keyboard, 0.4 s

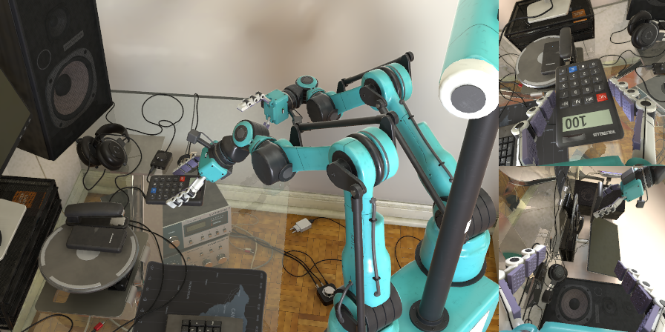R -26 1300 1533, -75 1 -66, -5 -100 4, 116. L -181 1252 1251, -72 69 5, 7 -1 100, 91. Camera 2190, 0 69 73, 100 0 0

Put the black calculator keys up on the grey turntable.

L> a75 r15 s46 x9
